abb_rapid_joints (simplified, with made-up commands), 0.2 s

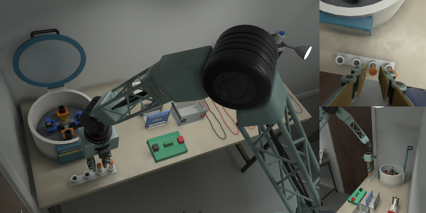R joints -45 40 106 0 34 42, 561 526 951, -1 0 -100, 4 -100 0, 32. Torso joints 156. Base. Camera 95 651 1997, 50 -36 -79, -39 -91 16
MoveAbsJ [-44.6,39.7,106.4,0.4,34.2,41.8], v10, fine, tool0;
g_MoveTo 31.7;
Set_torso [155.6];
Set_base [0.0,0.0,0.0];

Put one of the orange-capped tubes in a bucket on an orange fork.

MoveAbsJ [-44.6,39.7,106.3,0.4,34.2,41.8], v10, fine, tool0;
g_MoveTo 16.3;
Set_base [0.1,0.0,0.0];
